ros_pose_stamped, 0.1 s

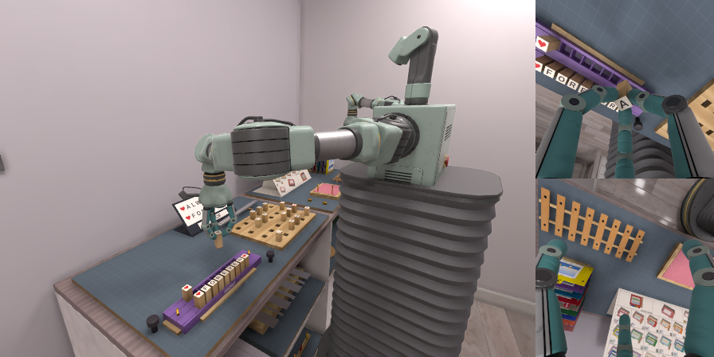R 471 -642 279, 0 0 -100, 0 100 0, 142, tips 0 -82 147, 71 41 147, -71 41 147. L 399 477 144, 0 2 -100, 95 -32 -1, 16, tips 0 13 146, 15 -9 146, -14 -8 146. Base. Camera -131 872 492, 62 -73 -28, -77 -64 -2
right_pose: {position: {x: 0.4708, y: -0.6418, z: 0.2793}, orientation: {x: 0.001, y: 1.000, z: 0.000, w: 0.000}}
right_gripper: {position: 0.1421}
right_thumb: {thumb_x: 0.0000, thumb_y: -0.0819, thumb_z: 0.1467}
right_index: {index_x: 0.0708, index_y: 0.0408, index_z: 0.1467}
right_middle: {middle_x: -0.0707, middle_y: 0.0408, middle_z: 0.1467}
left_pose: {position: {x: 0.3993, y: 0.4773, z: 0.1438}, orientation: {x: -0.811, y: -0.585, z: -0.007, w: 0.010}}
left_gripper: {position: 0.0156}
left_thumb: {thumb_x: 0.0000, thumb_y: 0.0135, thumb_z: 0.1459}
left_index: {index_x: 0.0154, index_y: -0.0086, index_z: 0.1460}
left_middle: {middle_x: -0.0144, middle_y: -0.0077, middle_z: 0.1460}
base: {forward: 0.0000, left: 0.0000, turn_left: 0.000}

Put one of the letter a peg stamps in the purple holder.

right_pose: {position: {x: 0.4708, y: -0.6418, z: 0.2794}, orientation: {x: 0.001, y: 1.000, z: 0.000, w: 0.000}}
right_thumb: {thumb_x: 0.0000, thumb_y: -0.0818, thumb_z: 0.1467}
right_index: {index_x: 0.0707, index_y: 0.0408, index_z: 0.1468}
right_middle: {middle_x: -0.0707, middle_y: 0.0408, middle_z: 0.1468}
left_pose: {position: {x: 0.3799, y: 0.5306, z: 0.1437}, orientation: {x: -0.932, y: -0.363, z: -0.005, w: 0.020}}
left_gripper: {position: 0.0006}
left_thumb: {thumb_x: 0.0000, thumb_y: 0.0090, thumb_z: 0.1441}
left_index: {index_x: 0.0077, index_y: -0.0054, index_z: 0.1429}
left_middle: {middle_x: -0.0072, middle_y: -0.0046, middle_z: 0.1427}
base: {forward: -0.0001, left: 0.0001, turn_left: 0.000}
